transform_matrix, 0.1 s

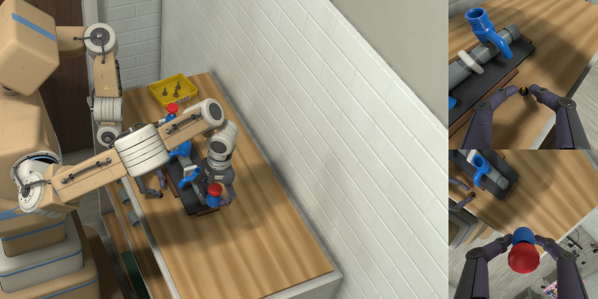R 450 -334 228, 0 0 -100, 62 -78 0, 31, tips 0 -24 145, 0 24 146. L 379 -120 45, 47 -47 -74, -71 -71 0, 20, tips 0 19 146, 0 -18 146. Base. Camera -47 -1191 1512, 34 58 -74, 91 -41 10
right matrix: 0.784 0.620 0.000 0.450 0.620 -0.784 0.002 -0.334 0.001 -0.001 -1.000 0.228; gripper: 0.031; thumb: 0.000 -0.024 0.145; index: 0.000 0.024 0.146
left matrix: 0.526 -0.707 0.472 0.379 -0.526 -0.707 -0.474 -0.120 0.669 0.001 -0.744 0.045; gripper: 0.020; thumb: 0.000 0.019 0.146; index: 0.000 -0.018 0.146
base: 0.000 0.000 0.000

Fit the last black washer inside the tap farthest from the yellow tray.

right gripper: 0.016; thumb: 0.000 0.014 0.125; index: 0.000 -0.028 0.112
left matrix: 0.526 -0.707 0.472 0.379 -0.526 -0.707 -0.473 -0.120 0.669 0.001 -0.744 0.045; gripper: 0.012; thumb: 0.000 0.015 0.146; index: 0.000 -0.014 0.146
